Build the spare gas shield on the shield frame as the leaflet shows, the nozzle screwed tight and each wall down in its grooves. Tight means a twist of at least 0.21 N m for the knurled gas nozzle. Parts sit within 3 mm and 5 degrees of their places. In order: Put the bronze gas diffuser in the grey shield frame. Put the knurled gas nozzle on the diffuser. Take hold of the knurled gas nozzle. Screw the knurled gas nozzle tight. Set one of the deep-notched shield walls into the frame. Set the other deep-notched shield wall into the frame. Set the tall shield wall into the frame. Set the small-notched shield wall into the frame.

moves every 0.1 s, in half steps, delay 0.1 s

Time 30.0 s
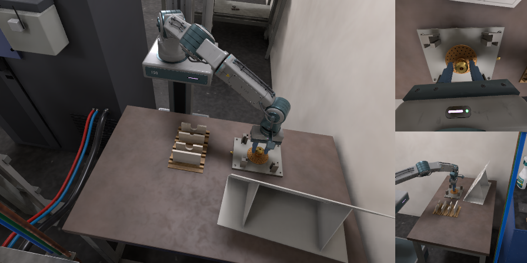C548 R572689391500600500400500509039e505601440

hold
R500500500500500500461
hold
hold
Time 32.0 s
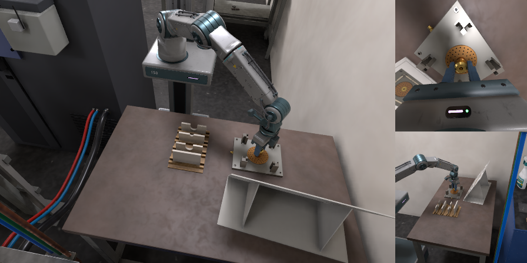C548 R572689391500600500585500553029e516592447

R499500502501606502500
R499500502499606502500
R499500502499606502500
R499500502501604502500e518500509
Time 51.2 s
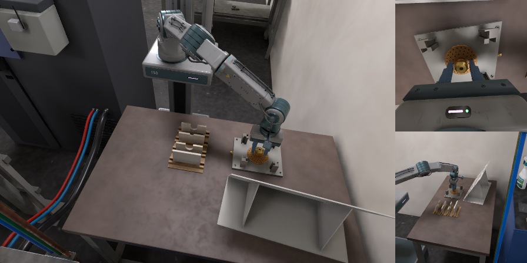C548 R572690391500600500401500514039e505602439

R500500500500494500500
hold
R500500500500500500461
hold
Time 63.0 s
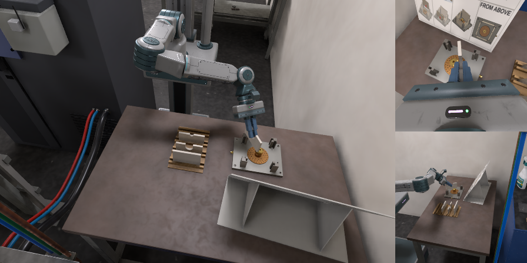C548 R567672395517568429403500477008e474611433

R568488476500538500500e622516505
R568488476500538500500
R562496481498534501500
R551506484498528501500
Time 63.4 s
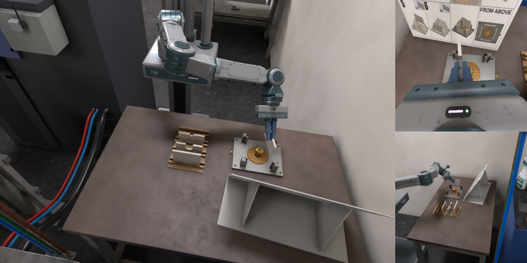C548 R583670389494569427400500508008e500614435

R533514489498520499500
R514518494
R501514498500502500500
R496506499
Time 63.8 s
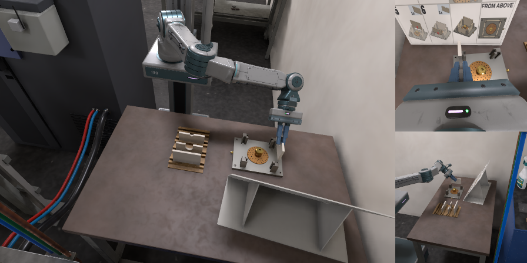C548 R588673388487568428401500517008e508618438

R498502499
hold
R501500502
hold
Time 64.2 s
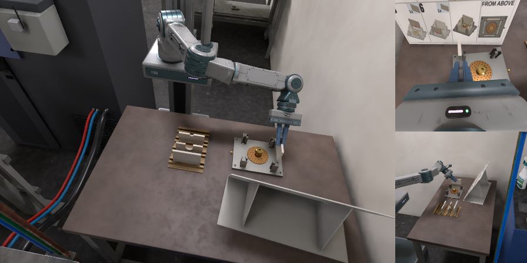C548 R587674388487568428401500517008e508618438

hold
R498510499498500499500
R498520501498502501500
R498522501498502501500
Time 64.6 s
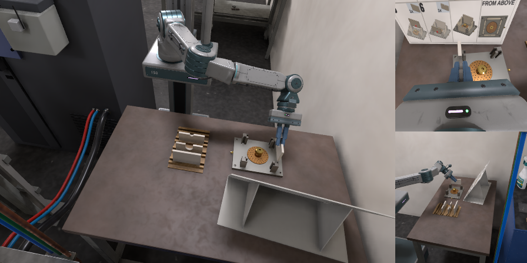C548 R587675388487568428402500517008e509619438

R500522500
R500532500
R500542500
R500540500
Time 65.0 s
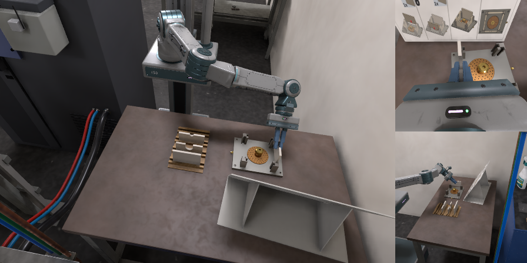C548 R587683388486567427402499518008e510623438

R500534500
R500522500
R500514500
Re498510499
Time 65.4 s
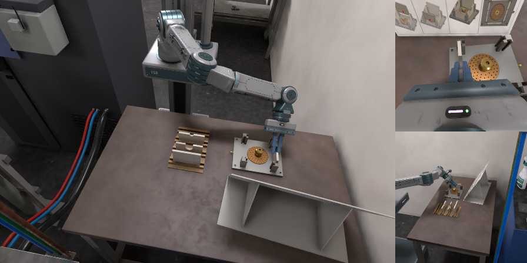C548 R587687388486567427402500518008e510625438

hold
hold
hold
R500504500500500500510
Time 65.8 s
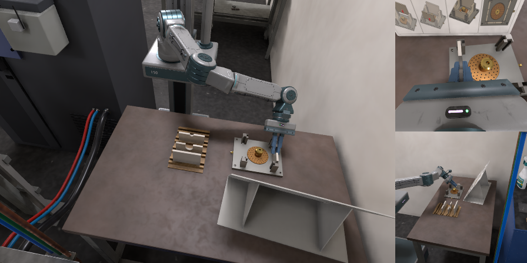C548 R587687388487568428402500518008e510626438

R500500500500500500522
hold
hold
hold
R500494500
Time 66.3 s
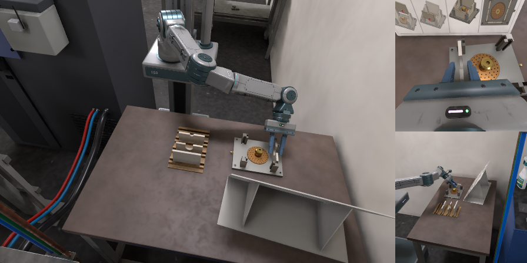C548 R587688388487568427402500518030e510626438

R498472499
R492450500500496500503
R471444500500484500500
R448450499500474500500
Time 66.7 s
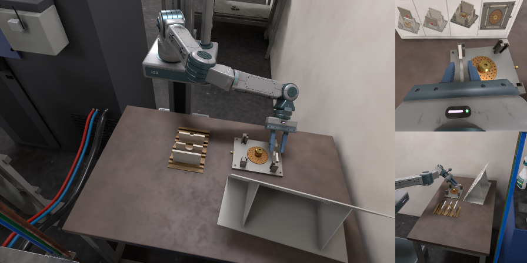C548 R586680388489567427401500515033e504620436

R432470499500466500500
R427492499500462500500e370480482
R425504501500462500500
R425504501501462498500
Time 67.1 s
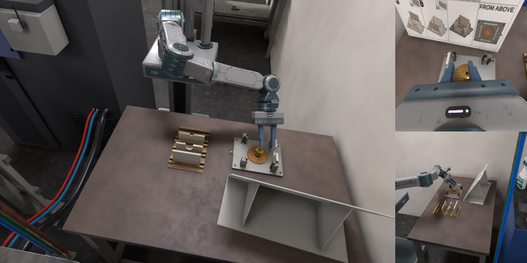C548 R571676388507567426401499489033e478614433

R428502504500460500500
R427502506502460501500
R426502503502462501500
R424502503501462498500e384490535
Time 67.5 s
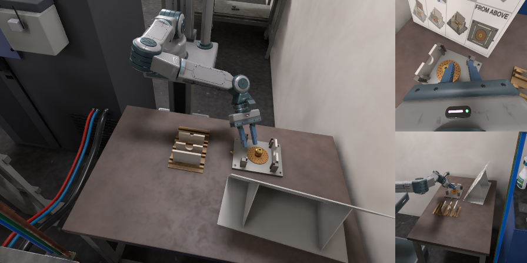C548 R553676389530568433409499458033e452610437

R426504505501460498500e388490542
R426504505500460500500e399480547
R426502505500462500500
R426504505502462501500
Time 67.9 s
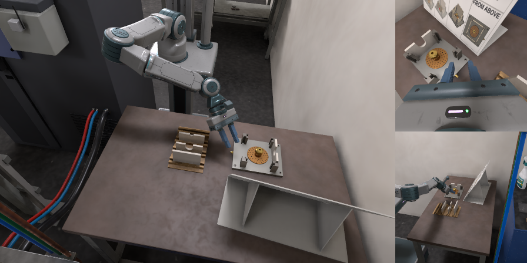C548 R539677390547568443423499436033e430605447

R425504507502460501500
R427506508502460501500
R427506506501462498500
R427500501499464498500e593372523
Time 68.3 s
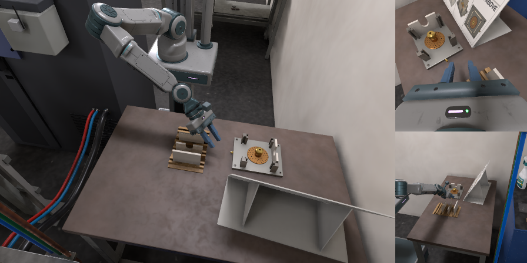C548 R521679392562568462448500415033e431583456

R424496503498462499500e579414515
R424498509502462501500e546460505
R431502509502466501500
R441504508502470501500
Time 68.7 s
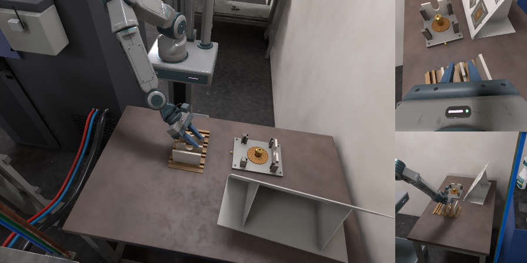C548 R505678393570568479472499404033e442571458

R460504507502480501500
R478504504502488501500
hold
R498500499
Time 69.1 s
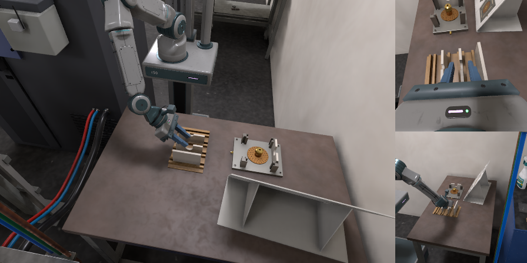C548 R499679394572568487482500402033e441573457

hold
hold
hold
R500500500500498500500
R502502501
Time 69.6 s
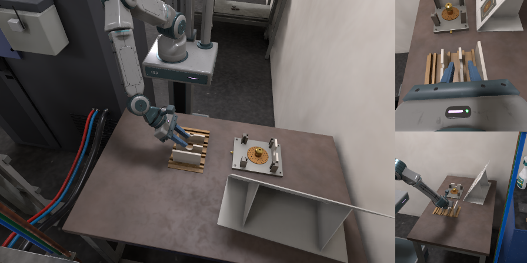C548 R499679394572568488483500401033e441573457

R504514499
R508528500
R511540499
R511542499
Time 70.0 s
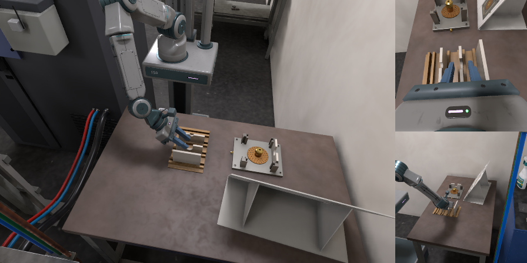C548 R501685394572568488483500401033e441577455

R509534498
R506522500
R504512501
R502506501
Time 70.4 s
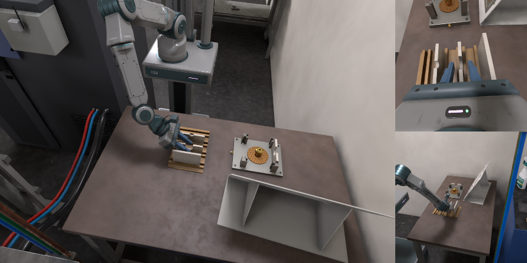C548 R502690394572568488483500401033e440581452

R500504500
hold
hold
hold
R500498500499500502467
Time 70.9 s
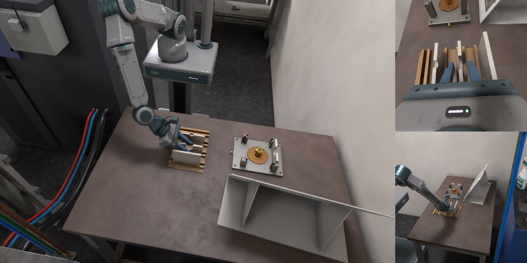C548 R502690394572568488483500401033e440581452

hold
hold
hold
R500490500
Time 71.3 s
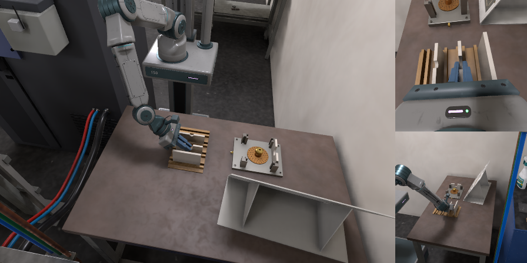C548 R502690394571569488483500401008e441581452

R500466500
R504440499500504500500
R512420501500510500500
R525422499501518498500
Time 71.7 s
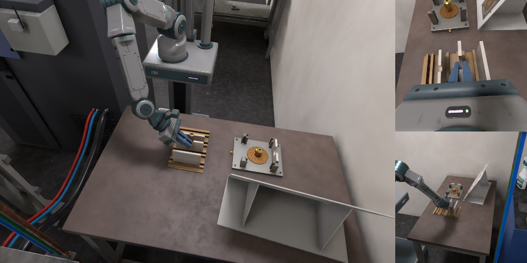C548 R504676394571569484478500402008e443572457

R536444498499526498500
R545470497498532499500
R547488497500536500500
R545498497500536500500
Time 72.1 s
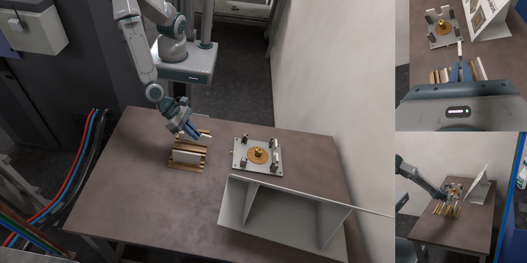C548 R514671393565568467455499411008e445565462

R540506497500534500500e414564494
R539506503502530501500e371620485
R535498500501532498500e377654478
R537496494498536499500
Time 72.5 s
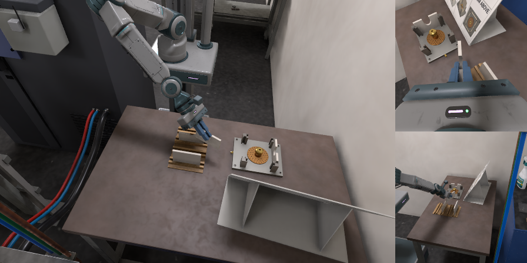C548 R522672393555569453435500424008e424586459

R544498492498538499500
R547500497498538499500
R546500499498538499500
R546502501498538499500
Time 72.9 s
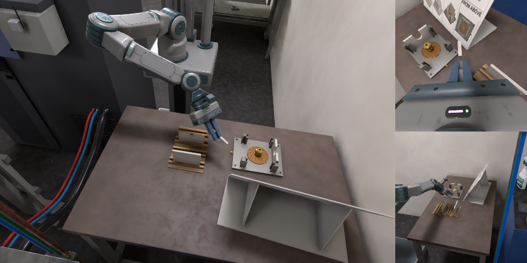C548 R530672392542568440418500443008e426603450

R546504501500538500500
R546504501499538502500e578522454
R544504500499538502500
R543504502500538500500
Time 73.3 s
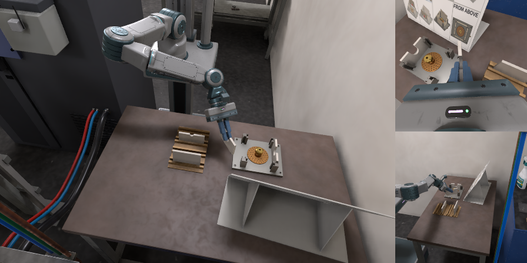C548 R540672392523568430405500468008e442608440

R543502502500536500500
R543502504499536502500
R543504504499538502500
R543504504500536500500
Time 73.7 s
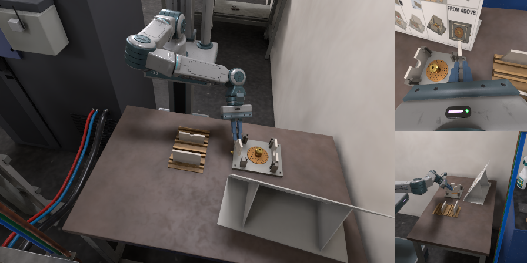C548 R549673393503568427400500496008e463610434

R536502504500532500500
R528500504500526500500e564518494
R518500501500516500500
R509500498500508500500
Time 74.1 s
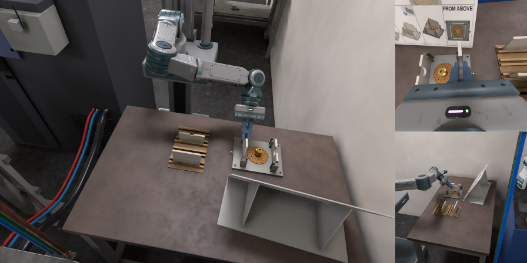C548 R556674393489568428401500515008e476614433

R502500501498504499500
R502500501
hold
R502498501
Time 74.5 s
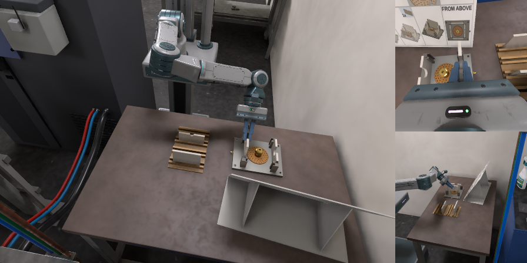C548 R557674393488567427401500517008e478614433

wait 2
R500510500499502502500
R500520500
R500524500
R498524501
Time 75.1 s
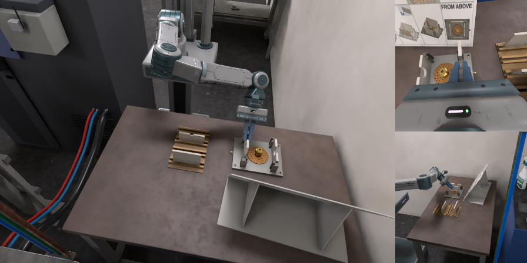C548 R557676393486567427402500518008e479615433

R498538501
R498558501
R499570502499500504500
R500540500
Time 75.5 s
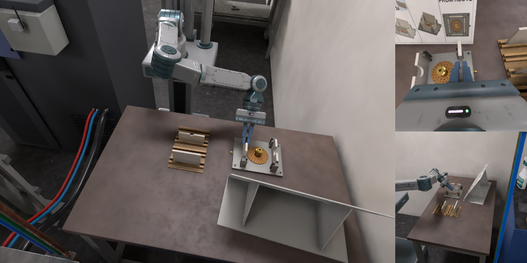C548 R556685393487568427402499518007e480620432

R500522500
R500512500
R502508501
hold
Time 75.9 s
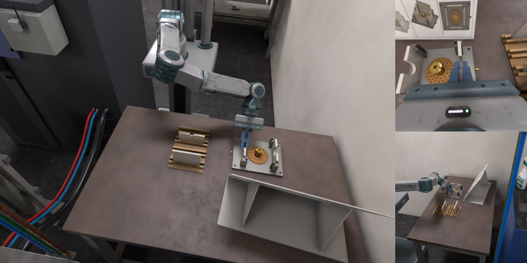C548 R556687393486566426402499518008e481621432

hold
R500506500502500499510
R500502500502500499522
R500498500
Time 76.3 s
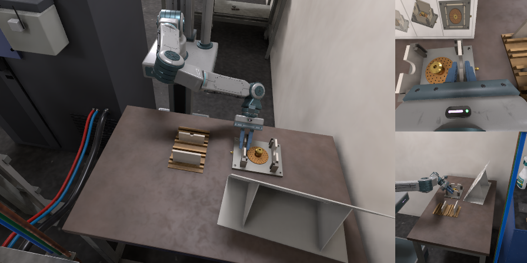C548 R557688393487567427402500518030e481621432

R500492500
R498474499
R496452499500498500500e485474502
R487432496500490500500e468464503
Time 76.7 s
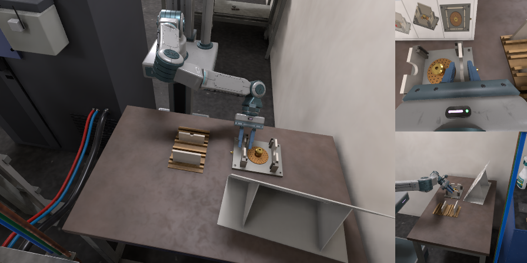C548 R556682393487567427401500517030e479618432

R475428493500482500503
R464448487500474500500
R458478486500466500500
R455494484500464500500
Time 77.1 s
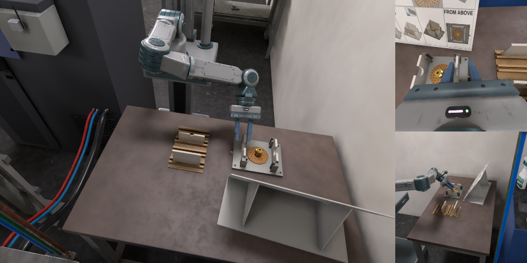C548 R549672391501567426400499499033e464610434

R451500488500464500500
R453502488500462500500
R455502489501462498500e403498532
R455500489501462498500e408500536
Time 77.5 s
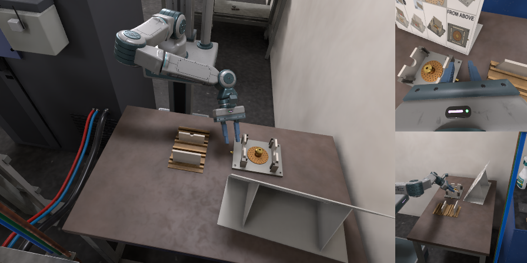C548 R539672388521567429404499471033e443608440

R453500488501464498500
R453502490500464500500
R453502490500462500500
R453500490501462498500
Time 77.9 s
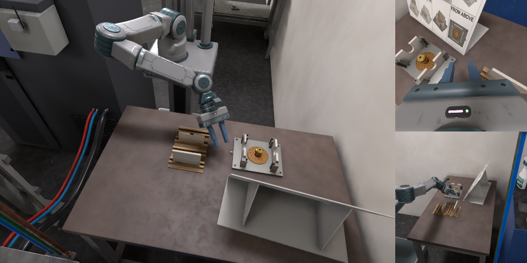C548 R528673386542567439418499443033e427605449

R453500490501464498500
R452504492500462500500
R456508495500462500500
R465512498502468499500
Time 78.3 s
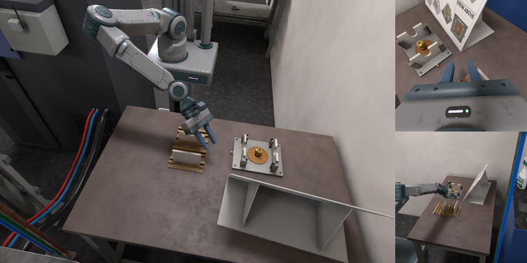C548 R518674385557568453436500423033e423591457

R469500491499476498500e629360509
R469486485496480499500e615402507
R462492493500476500500e579448500
R454498495500470500500e546482493
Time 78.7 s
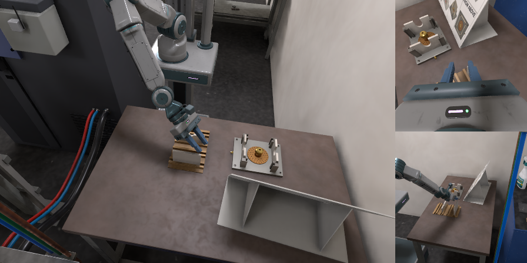C548 R512673383564567461449499414033e446569458

R450502494500464500500e520506487
R449504495502462501500
R453506497502468501500
R464504496500474500500
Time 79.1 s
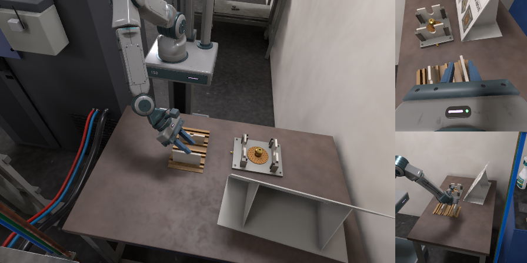C548 R501673381571567479472500404033e448572455

R476502497500482500500
R486500498500488500500
R494500500
R498500499500498500500
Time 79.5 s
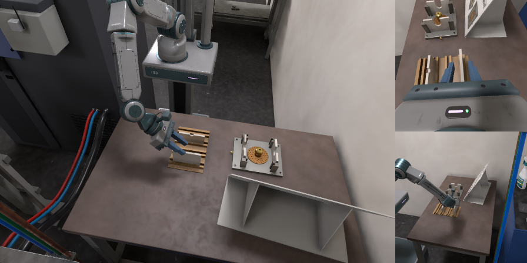C548 R497673381573567486482500402033e448575453

hold
R500500500
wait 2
R500504500
R504518501
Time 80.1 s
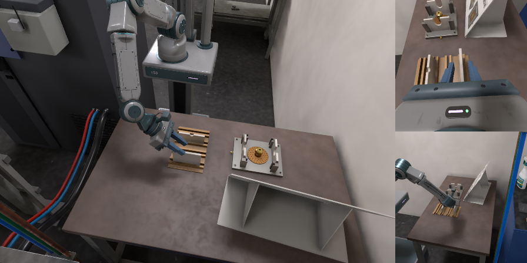C548 R497673381573567487482500402033e448575453

R508534500
R511546499501498498500
R511550499
R511542499
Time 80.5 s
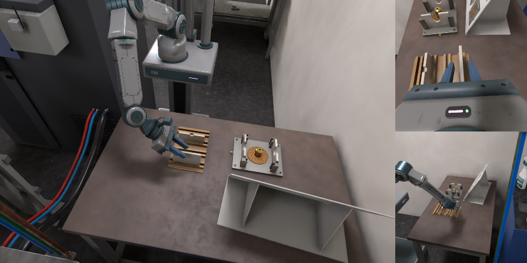C548 R499681381574566488483500401033e447581449

R508530500
R504518501
R502508501
hold
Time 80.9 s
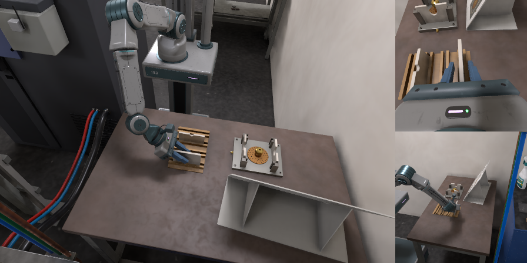C548 R500687381574566488483500401033e447584447

hold
R500500500
hold
R500500500500500500467
hold
